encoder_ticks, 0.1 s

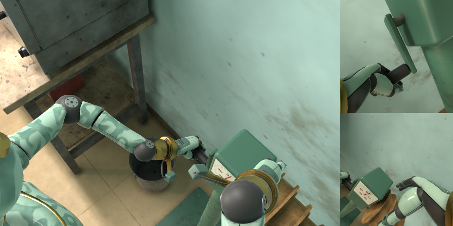R joints 149 39 61 88 108 76 -137, 439 -176 1246, 0 0 -100, 100 0 0, 81, tips 13 -10 103, 18 89 104, 3 90 105. L joints 75 23 78 90 15 48 -73, 509 3 936, 25 -34 -91, -96 0 -27, 0, tips 13 -37 104, 18 -46 105, 3 -40 105. Torso joints 762. Camera 202 -202 1835, 33 36 -87, 75 -66 1
3743,2488,2744,3052,3276,2918,490,81,13,-10,103,18,89,104,3,90,105,2897,2313,2935,3070,2223,2597,1219,0,13,-37,104,18,-46,105,3,-40,105,762

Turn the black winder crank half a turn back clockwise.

3745,2489,2744,3054,3275,2918,491,81,13,-10,103,18,89,104,3,90,105,2898,2319,2934,3086,2222,2606,1222,0,14,-46,101,18,-40,103,4,-38,104,762
